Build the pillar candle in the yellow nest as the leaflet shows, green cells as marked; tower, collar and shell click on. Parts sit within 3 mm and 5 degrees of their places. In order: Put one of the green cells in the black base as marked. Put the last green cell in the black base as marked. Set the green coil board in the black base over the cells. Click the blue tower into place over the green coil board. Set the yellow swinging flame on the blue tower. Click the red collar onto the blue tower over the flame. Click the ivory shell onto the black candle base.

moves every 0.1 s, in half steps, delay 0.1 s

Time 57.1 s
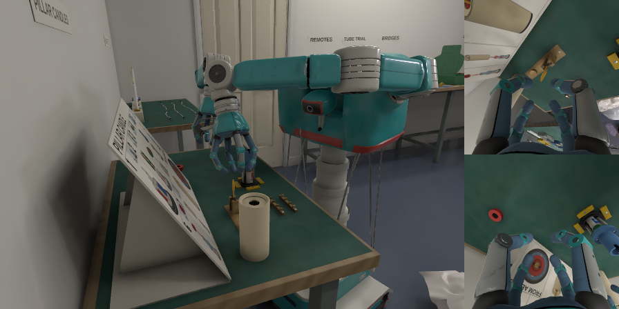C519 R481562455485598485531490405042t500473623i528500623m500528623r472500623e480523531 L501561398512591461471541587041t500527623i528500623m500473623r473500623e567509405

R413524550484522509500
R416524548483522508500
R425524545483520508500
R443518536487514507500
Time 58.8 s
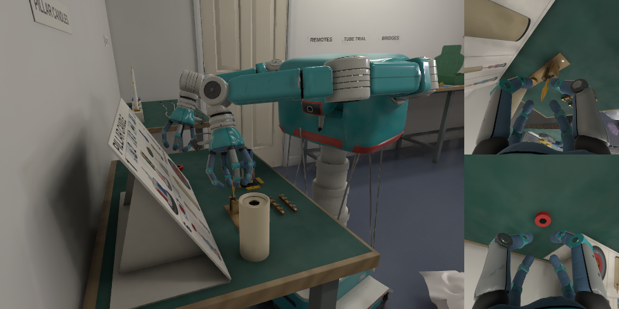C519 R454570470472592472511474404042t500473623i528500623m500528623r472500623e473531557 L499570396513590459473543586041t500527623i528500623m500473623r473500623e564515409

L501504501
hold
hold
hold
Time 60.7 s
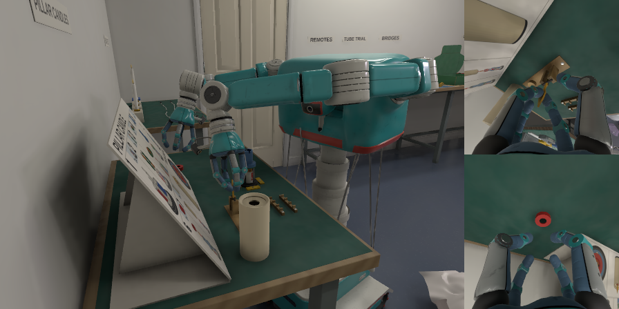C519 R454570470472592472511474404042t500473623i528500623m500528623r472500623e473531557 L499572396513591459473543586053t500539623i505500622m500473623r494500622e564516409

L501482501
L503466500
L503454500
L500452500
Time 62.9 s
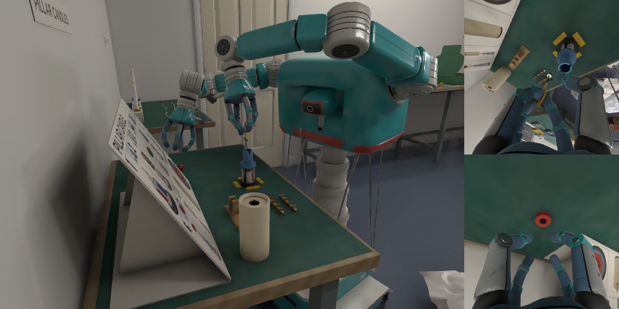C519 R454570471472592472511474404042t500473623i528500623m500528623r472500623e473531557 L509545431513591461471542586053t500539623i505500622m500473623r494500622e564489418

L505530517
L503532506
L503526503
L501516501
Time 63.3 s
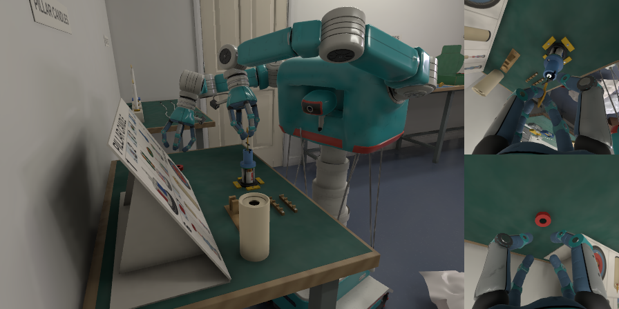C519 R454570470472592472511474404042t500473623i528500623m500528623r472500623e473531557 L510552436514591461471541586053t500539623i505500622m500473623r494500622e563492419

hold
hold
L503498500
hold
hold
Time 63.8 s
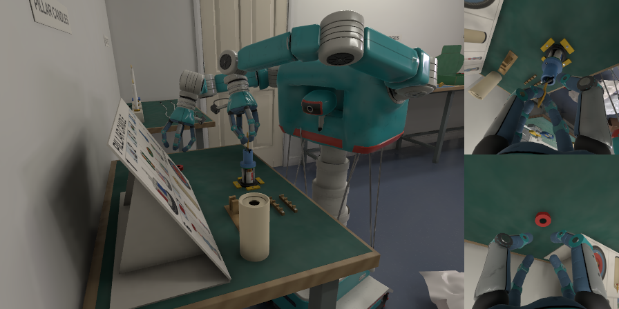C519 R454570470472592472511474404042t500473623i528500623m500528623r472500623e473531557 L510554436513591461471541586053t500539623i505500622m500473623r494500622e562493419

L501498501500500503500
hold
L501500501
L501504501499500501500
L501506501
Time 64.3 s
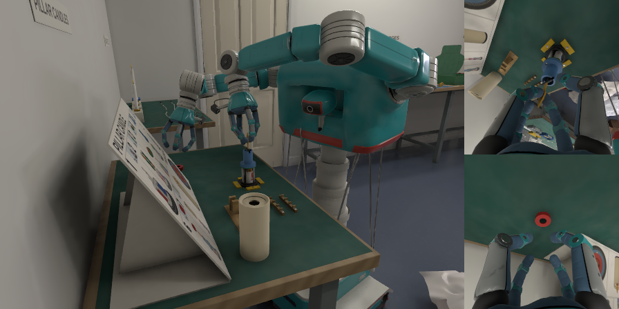C519 R454570470472592472511474404042t500473623i528500623m500528623r472500623e473531557 L510555436512591461471541586053t500539623i505500622m500473623r494500622e563493418

L503506503
hold
Li495500497r506500496
Li493500495r508500493
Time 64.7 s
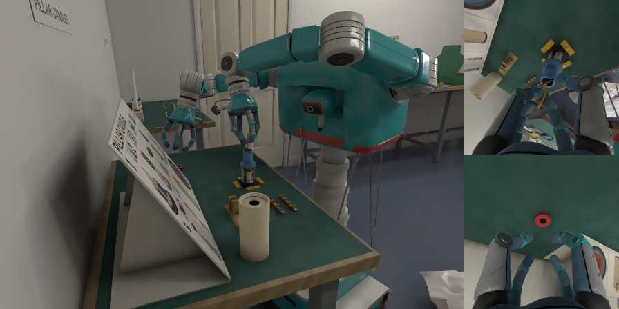C519 R454570471472592472511474404042t500473623i528500623m500528623r472500623e473531557 L510556436512591460470541586053t500539623i505500622m500473623r495500622e563494418

Li491500493r510500492
Li488500491r513500490
L501498501i485500490r517500488
L501492501501500499500i483500489r519500487
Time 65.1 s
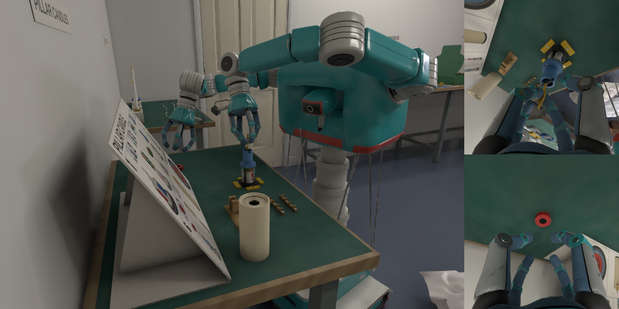C519 R454570470472592472511474404042t500473623i528500623m500528623r472500623e473531557 L510556436512591460470541586053t500539623i505500620m500473623r494500620e563494418

L501490501
L501492501502498496500
L501494501
hold
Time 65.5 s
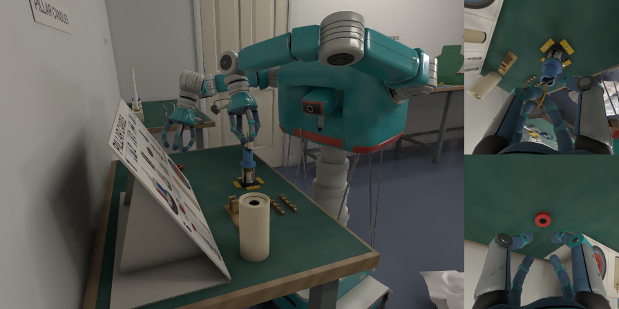C519 R454570470472592472511474404042t500473623i528500623m500528623r472500623e473531557 L510555436514591461471541586053t500539623i506500621m500473623r495500620e562494419

hold
L501498501498502504500
L501500501497504506500
L503502500
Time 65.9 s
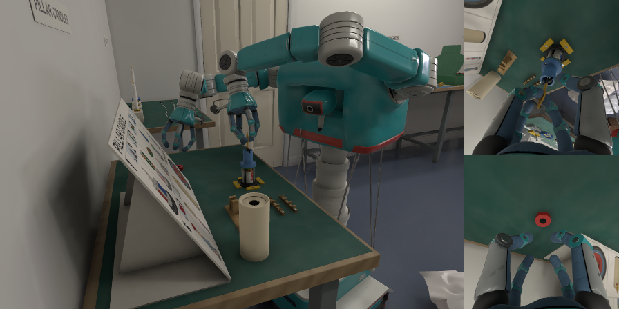C519 R454570470472592472511474404042t500473623i528500623m500528623r472500623e473531557 L510555436513591461471541586053t500539623i506500621m500473623r495500620e562494419

L503504500
L501504501
L501504501
hold
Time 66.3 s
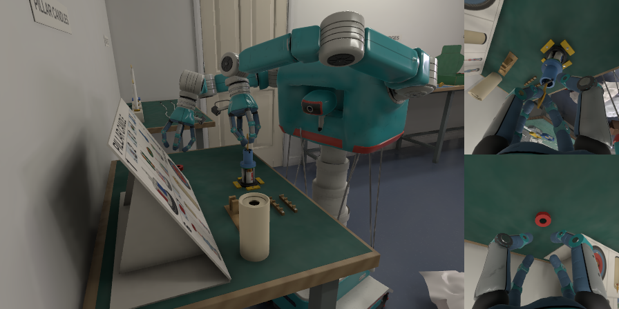C519 R454570470472592472511474404042t500473623i528500623m500528623r472500623e473531557 L510556436512591460471541586053t500539623i506500621m500473623r495500620e563494418

hold
hold
R501502501t500497500i503500500m500503500r497500500 L501498501i498500500r502500500
R501506501 Li499500500r501500500
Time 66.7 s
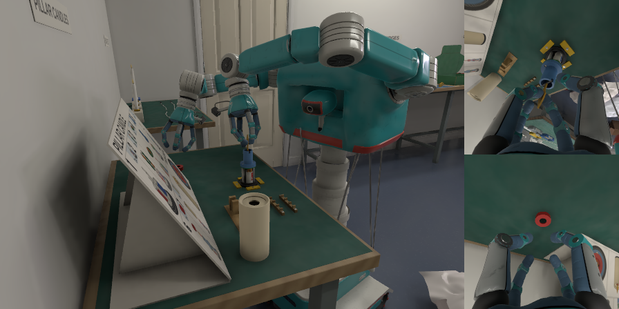C519 R454570470472592472511474404042t500473623i528500623m500528623r472500623e473531557 L510557436512591460471541586053t500539623i506500621m500473623r495500620e562494418

R501510499t500497500 Lt500502500i501500500m500498500r499500500
R501510499m500501500 Li502500499m500497500r498500499
R501510501 Lt500499500r499500499
R501508501 Lt500497500
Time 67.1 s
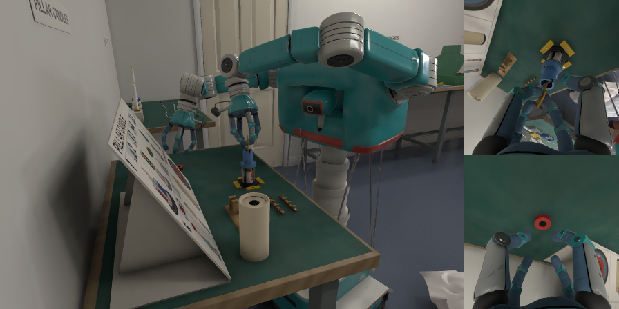C519 R454573470472592472511474404048t500469623i530500623m500531623r469500623e473532557 L510557436512591460471541586056t500541623i508500621m500471623r492500621e562494418

L501488501t500495500
L501478501t500494500i506500501r493500501
L501464501t500493500i516500502r483500502
L503452500i521500502r479500502
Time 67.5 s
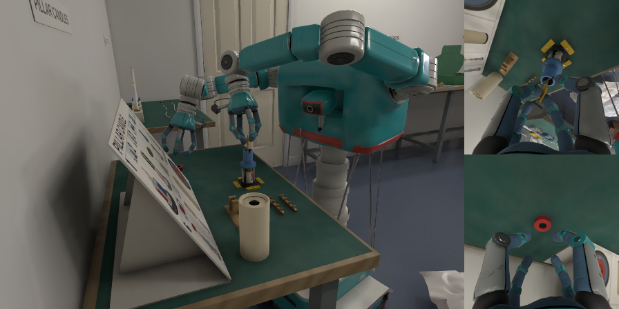C519 R454574470472592472511474404048t500469623i530500623m500531623r469500623e473533557 L510554436512591460471541586052t500535623i511500621m500470623r490500621e563493418

L502446496
L500446492501502501500m500499500r489500501
L501456475501506504500i505500500
L502470452503510506500
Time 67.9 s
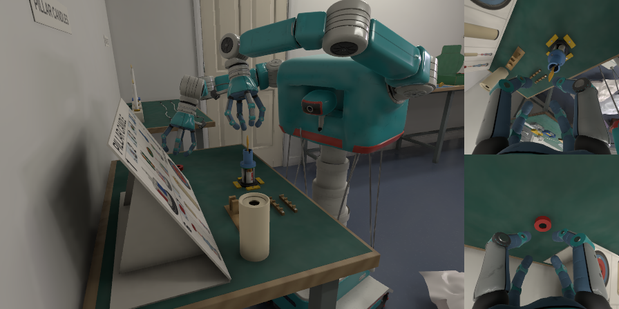C519 R454574470472592472511474404048t500469623i530500623m500531623r469500623e473533557 L510543434510591461472541587048t500531623i529500623m500470623r471500623e565488418

L503486429504514510500
L502498411505516512500i501500500
L502504402504518513500
L502506402504520513500
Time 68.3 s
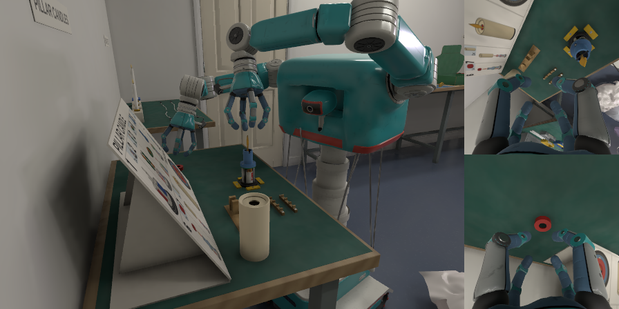C519 R454574470472592472511474404048t500469623i530500623m500531623r469500623e473533557 L510541417499593463479536591048t500531623i530500623m500469623r470500623e573487407

L502504402502520511500e555508444
L501504401501520513500e556510448
L501506401502520514500e557516450
L501506401502520514500
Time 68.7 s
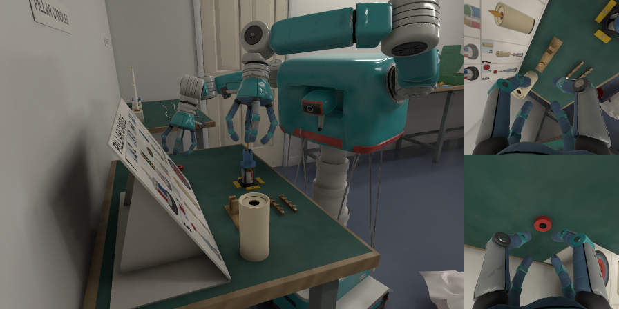C519 R454574470472592472511474404048t500469623i530500623m500531623r469500623e473533557 L510543395485593465490533594048t500531623i531500623m500469623r470500623e585489394

L501506401501518513500
L501504404501518513500
L502504408501518513500
L502504417501518513500
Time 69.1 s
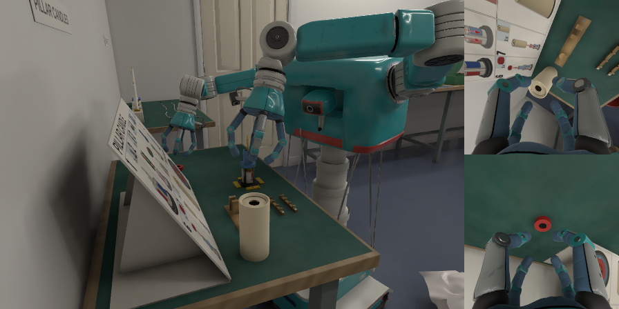C519 R454574470472592472511474404048t500469623i530500623m500531623r469500623e474533557 L510544373471591469501532595048t500531623i531500623m500469623r470500623e596494385

L501502439500514511500
L500500462498508507500
L501498480
hold
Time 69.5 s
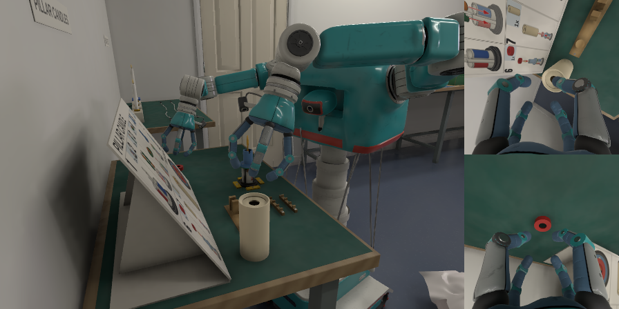C519 R454574470472592472511474404048t500469623i530500623m500531623r469500623e474533557 L510546360463589472507533594048t500531623i531500623m500469623r470500623e601498381

hold
hold
hold
R500506500507500493500
R500516500518502484500
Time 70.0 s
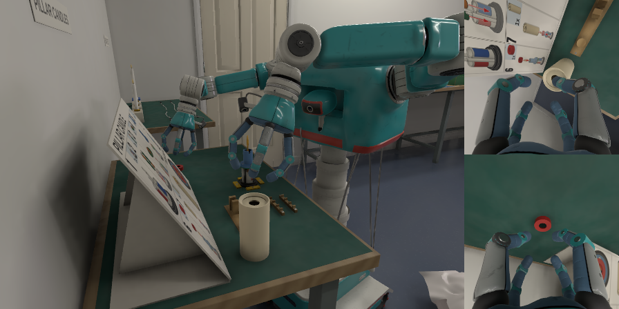C519 R454574470473592473510475404048t500469623i530500623m500531623r469500623e474533557 L510546360463588472507533594048t500531623i531500623m500469623r470500623e601498381

R500528497528502474500
R499536496534500466500
R500538497528500471500
R501534499519500480500
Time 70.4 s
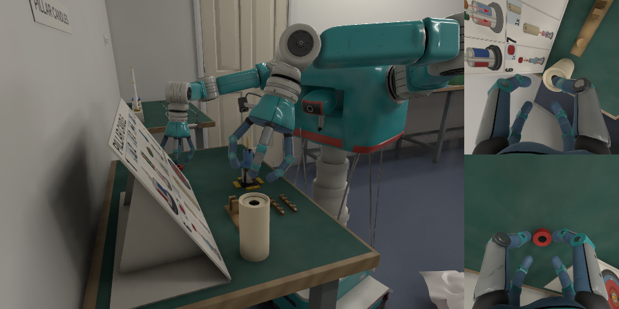C519 R454582470494600494506494400048t500469623i530500623m500531623r469500623e476533545 L510546360463588472507533594048t500531623i531500623m500469623r470500623e601498381

R500526500510500490500
R500516500
hold
hold
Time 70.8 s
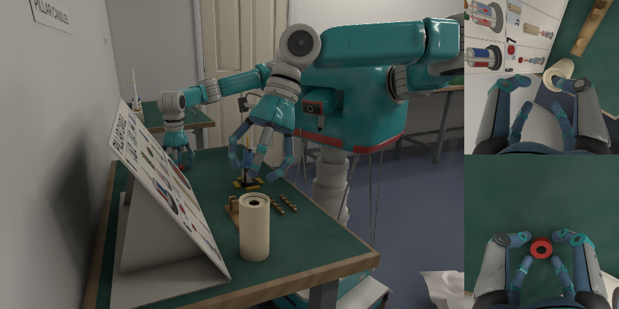C519 R454588470500600500506500400048t500469623i530500623m500531623r469500623e478535539 L510546360463588472507533594048t500531623i531500623m500469623r470500623e601498381

hold
Rt500504500i495500500m500495500r506500500
hold
Rt500504500m500495500
Rt500504500i494500500m500494500r506500500
R501498501t500504500i495500500m500495500r506500500
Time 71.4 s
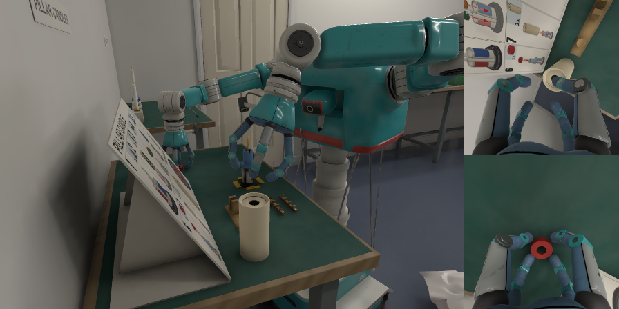C519 R454588470500600500506500400040t500473623i527500623m500527623r474500623e478535539 L510546360463588472507533594048t500531623i531500623m500469623r470500623e601498381

Rt500504500i495500500m500494500r506500500
Rt500504501i494500500m500494500r506500500
Rt500504501i494500500m500494500r504500500
Rt500501500i497500499m500498499r503500499
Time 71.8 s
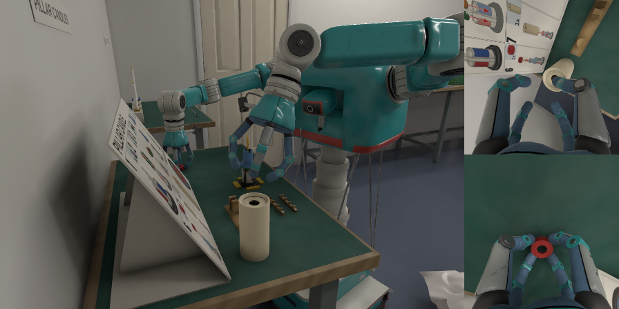C519 R455588470500600500506500400031t500477623i524500624m500522624r479500624e478535539 L510546360463588472507533594048t500531623i531500623m500469623r470500623e601498381

Rt500517491i474500486m500474485r526500485
Rt500532476i457500463m500457462r543500461
Rt500539464i452500444m500452443r548500442
R501492501t500537466i452500446m500453445r547500444
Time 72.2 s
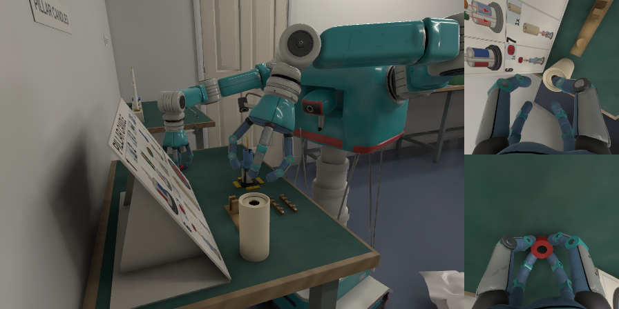C519 R454588470500600500506500400026t500480623i521500623m500520623r481500623e478535539 L510546360463589472507533594048t500531623i531500623m500469623r470500623e601498381

R503480500t500536468i453500448m500453446r547500446
R503466500i453500449
R501454501
R501452501
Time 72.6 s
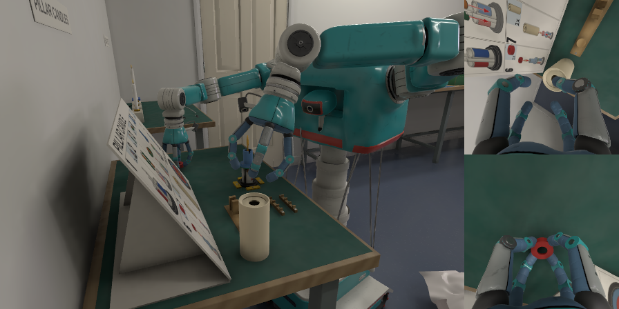C519 R455584470500600500506500400025t500481621i521500622m500520622r482500622e478533539 L510546360463589472507533594048t500531623i531500623m500469623r470500623e601498381

R501462501
R500476500
hold
hold
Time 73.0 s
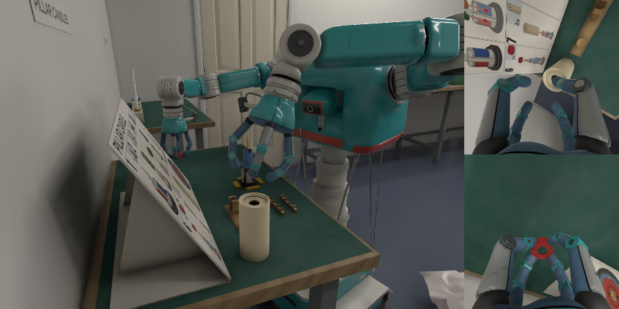C519 R454577470500600500506500400025t500481621i521500622m500520622r482500622e477529539 L510546360463588472507533594048t500531623i531500623m500469623r470500623e601498381

hold
R514488495500496500500
R529478487499492501500
R548464475498488504500
R562454467498486504500
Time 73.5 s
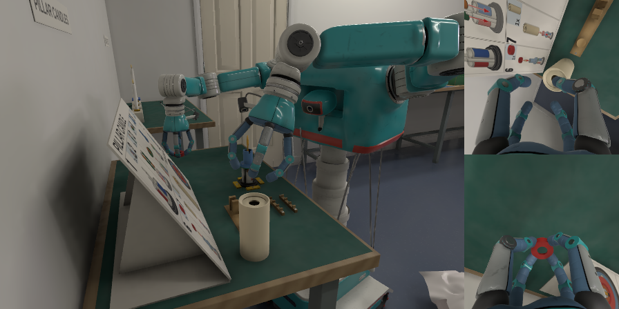C519 R457575469499600500509500400025t500481621i521500622m500520622r482500622e477529538 L510546360463589472507533594048t500531623i531500623m500469623r470500623e601498381

R572446463498484504500e508470471
R574442462500482506500
R577442462500480506500
R578444461498480504500e520462457
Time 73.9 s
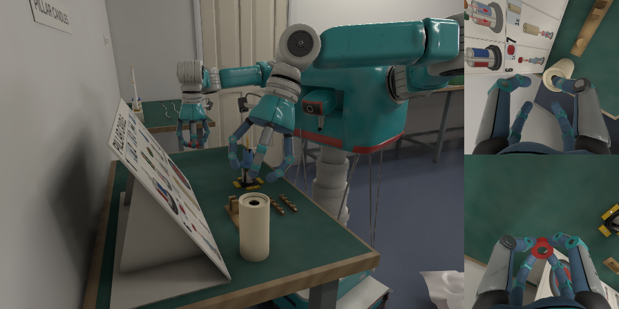C519 R472564460496600499522500402025t500481621i521500622m500520622r482500622e479523532 L510546360463589472507533594048t500531623i531500623m500469623r470500623e601498381

R578446461498480504500e523452457
R579450459500480506500e529456457
R581458458500480506500
R582466457500480506500e539466451
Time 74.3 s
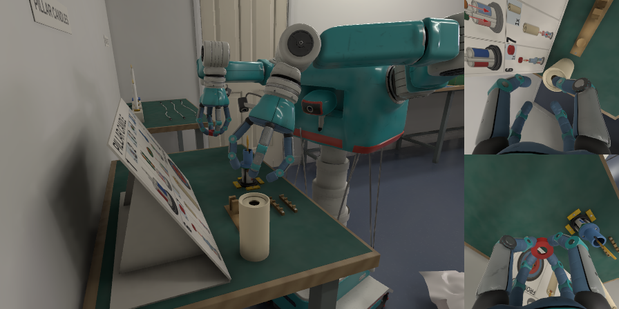C519 R489552451492600497536500407025t500481621i521500622m500520622r482500622e485514523 L510546360463589472507533594048t500531623i531500623m500469623r470500623e601498381

R582478457500480506500e540464452
R577488459500482506500e543476455
R559496470500486503500e534488466
R539500480500490503500e524498475
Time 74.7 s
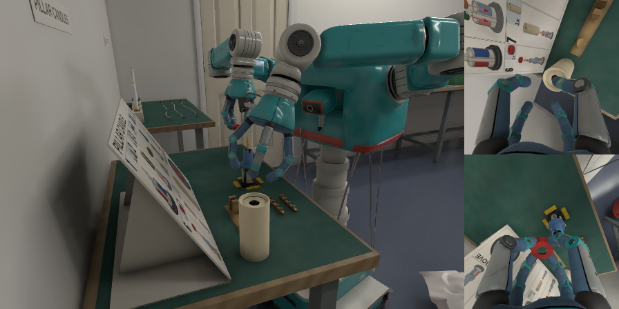C519 R506547441488599496550502413025t500481621i521500622m500520622r482500622e494507512 L510546360463588472507533594048t500531623i531500623m500469623r470500623e601498381

R519498491
hold
hold
hold
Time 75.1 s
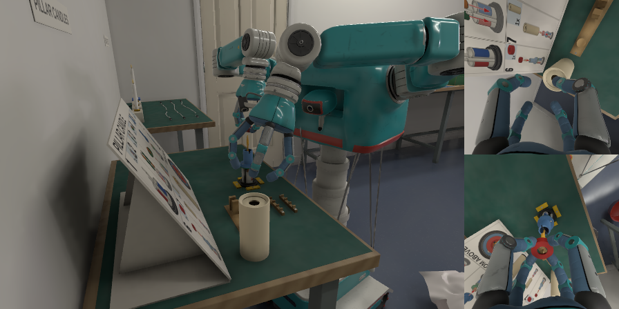C519 R511548438487599495554503416025t500481621i521500622m500520622r482500622e497507509 L510545360463588472507533594048t500531623i531500623m500469623r470500623e601498381

hold
R501498501
R499502501
R499508501
R501514501
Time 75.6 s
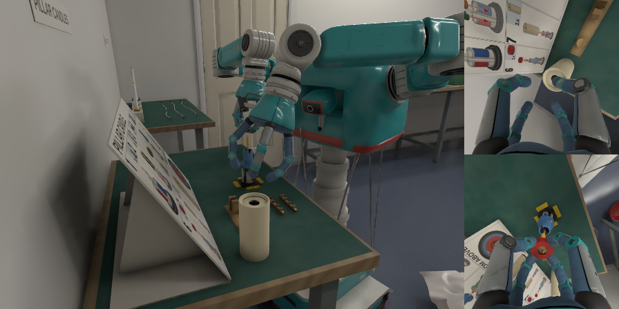C519 R511548438487599495554503416025t500481621i521500622m500520622r482500622e497507509 L510546360463589472507533594048t500531623i531500623m500469623r470500623e601498381

R501522501t500535470i453501450m500453445r547501446
R501532501i453501450r547501446
R503534500i453501450r547501446
R503532500i453501449r547501446
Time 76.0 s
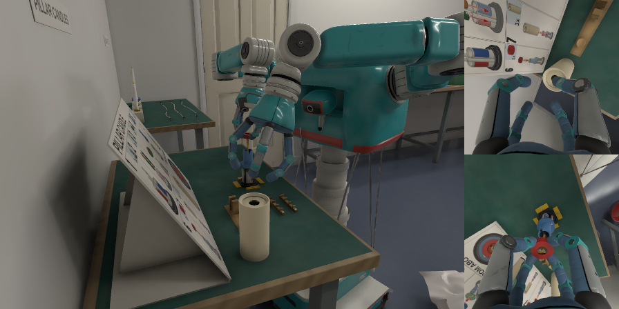C519 R511554438487599495554503416025t500481621i521500622m500519622r482500622e496510509 L510546360463589472507533594048t500531623i531500623m500469623r470500623e601498381

R504522502i453501449r547501446
R503514503i453501450r547501446
R501506501i453501450r547501446
Ri453501450r547501446
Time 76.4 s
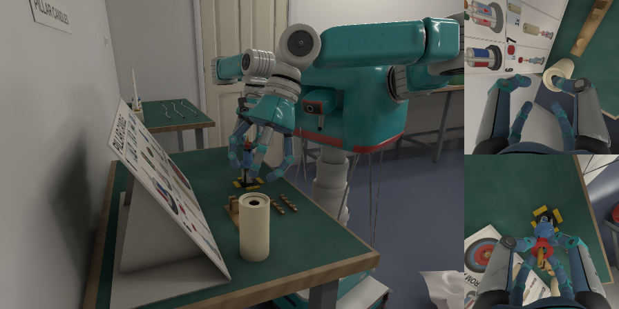C519 R511560439487599495554503416025t500481621i521500622m500519622r482500622e495514509 L510546360463589472507533594048t500531623i531500623m500469623r470500623e601498381

Ri453501450r547501446
Ri453501450r547501446
Ri453501450r547501446
R501498501i453501450r547501446
R503500503i453501450r547501446
R501504501i453501450r547501446
R501504501501500499500i453501450r547501446
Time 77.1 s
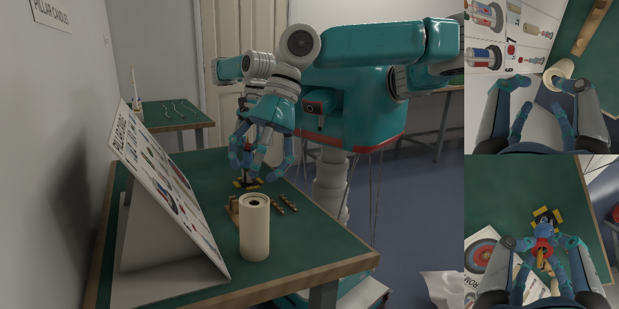C519 R511560439487599495554503416025t500481621i521500622m500519622r482500622e495514510 L510546360463589472507533594048t500531623i531500623m500469623r470500623e601498381

R500502500502500496500i453501450r547501446
R497500500500500494500i453502450r547501446
R496502498503500486500i453502450m500453444r547501446
R497502500506500480500i453502450r547501446
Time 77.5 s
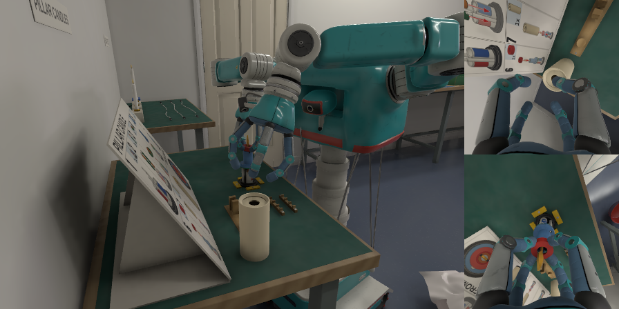C519 R511562438490599496554502416025t500481621i521500622m500519622r482500622e495515510 L510546360463589472507533594048t500531623i531500623m500469623r470500623e601498381

R500504500505500485500i453502450r547501446
R501504501503500492500i453502450r547501446
Ri453502450r547501446
Ri453502450r547501446
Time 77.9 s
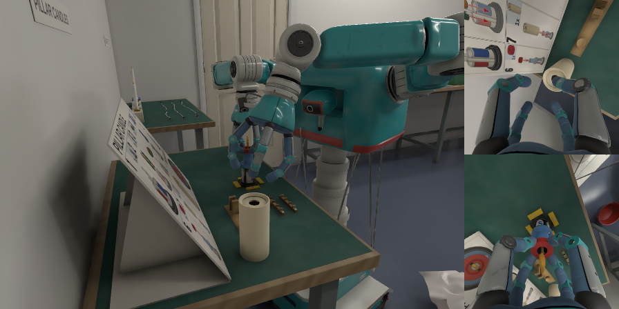C519 R511563438501600500554499416025t500481621i521500622m500519622r482500622e496517509 L510546360463589472507533594048t500531623i531500623m500469623r470500623e601498381

Ri453502450r547501446
Ri453502450r547501446
R501498501i453502450r547501446
R501500501i453502450r547501446
R501504501i453502450r547501446
R501510501i453502450r547501446
R501514501i453502450r547501446
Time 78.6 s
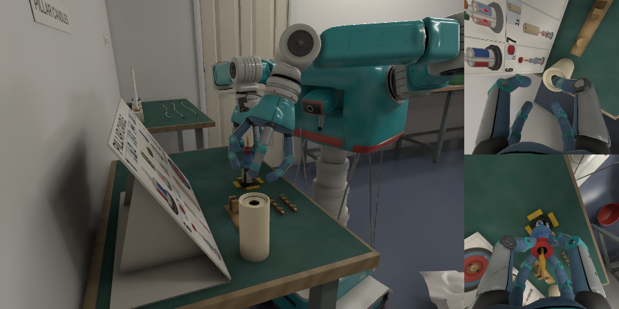C519 R511563438501600500554499416025t500481621i521500622m500519622r482500622e496518509 L510546360463588472507533594048t500531623i531500623m500469623r470500623e601498381

R501520501i453502450r547502446
R501526501i453502450r547502446
R501530501t500536469i453500449m500453448
R501530501
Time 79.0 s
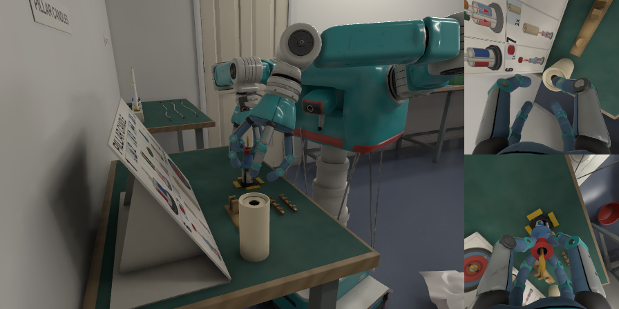C519 R511564438501600499554499416025t500481621i521500621m500519621r482500622e496518509 L510545360463588471507533594048t500531623i531500623m500469623r470500623e601498381

R500530503
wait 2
R501524501
R501518501
R500508503
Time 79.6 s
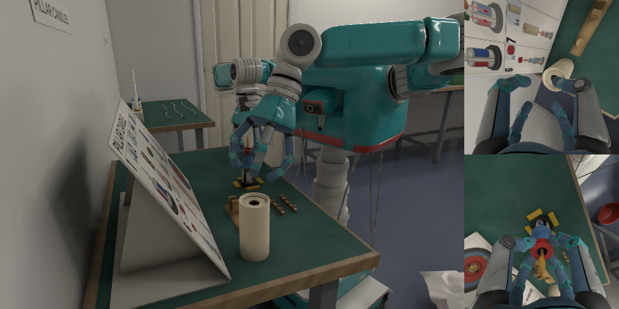C519 R511564438501600499554498416025t500481621i520500621m500519621r482500622e496518509 L510545360463588471507533594048t500531623i531500623m500469623r470500623e601498381

R501498504
R501494501
R501490501
hold
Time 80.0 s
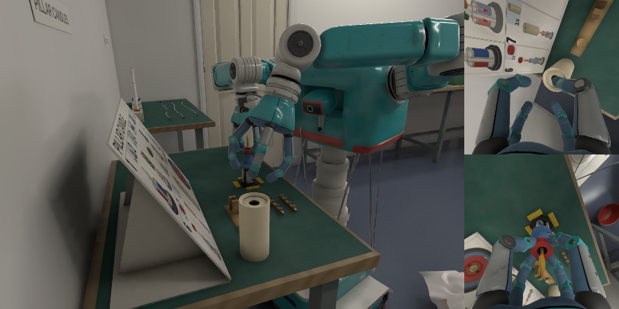C519 R511564438501600500554499416025t500480621i520500621m500519622r482500622e496518509 L510546360463589472507533594048t500531623i531500623m500469623r470500623e601498381

hold
hold
R501500501
R501504501
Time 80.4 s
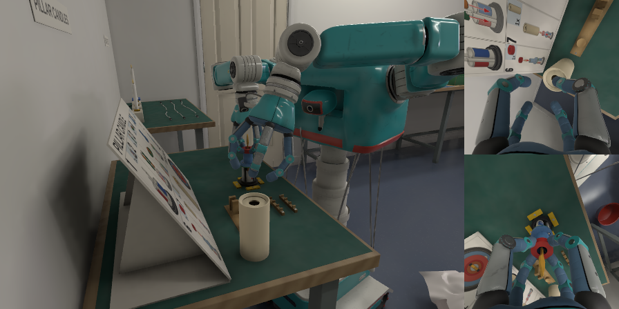C519 R511563438501600500554499416025t500480621i520500621m500519622r482500622e496518509 L510545360463588472507533594048t500531623i531500623m500469623r470500623e601498381

R501510501
R501514501
R501522501
R501528501e499510501
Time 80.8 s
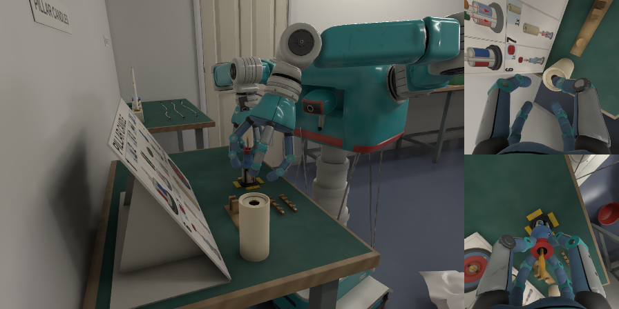C519 R511564438501600499554499416025t500481621i520500621m500519622r482500622e496519509 L510545360463588471507533594048t500531623i531500623m500469623r470500623e601498381

R501532501
R499536501
hold
hold
hold
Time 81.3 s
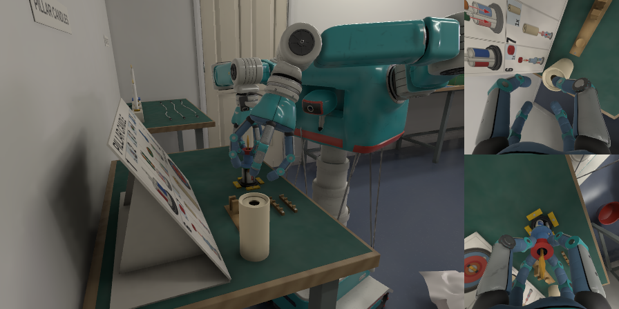C519 R511564438501600498554498416025t500481621i520500621m500519621r482500621e495518509 L510545361463588471507533594048t500531623i531500623m500469623r470500623e601498381

R500530503
R500522503
R499512501
R499500501
R501494501
R501490501
